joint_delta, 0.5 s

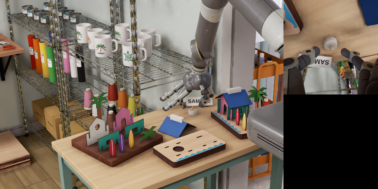R joints -18 47 -23 102 35 21 -108, 696 -18 47, 32 -6 -95, 33 94 5, 52, tips 0 -39 175, 30 123 159, 0 36 178, -30 123 159. Torso joints 823. Camera -804 1005 837, 82 -43 -38, -48 -88 -4

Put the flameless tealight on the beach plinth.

R513508520503513474497501t500499500i500503498m500500500r500503498
